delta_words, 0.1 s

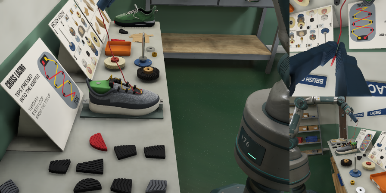R -140 278 1013, -55 80 25, -48 -6 -87, 3. Base. Camera 1502, 1 54 84, 100 -2 0

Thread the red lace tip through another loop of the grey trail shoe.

R left 12 up 3 near 41 tipaway 2 ccw 15 tipleft 2 close 1 B500500500
